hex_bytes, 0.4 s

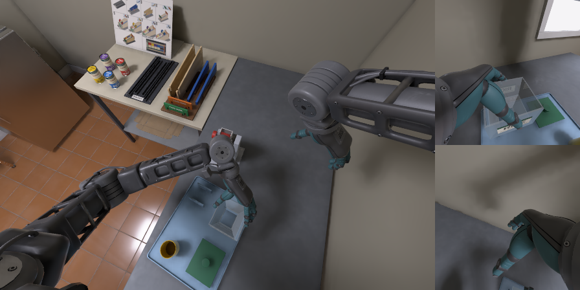R 255 432 213, -5 98 18, 87 13 -47, 96, tips 15 -12 123, 21 106 124, 4 106 125, -13 107 122. L 44 626 68, -28 82 -51, -88 0 48, 96, tips 16 9 124, 21 -105 124, 4 -103 125, -13 -103 121. Base. Head 22 63. Camera 804, 0 89 45, 100 0 0

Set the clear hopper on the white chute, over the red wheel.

8008008008008008000008008008008008008008008008008008008008DE8655CF8067E97F422180080080080080080080080080080980E80A800800800800800
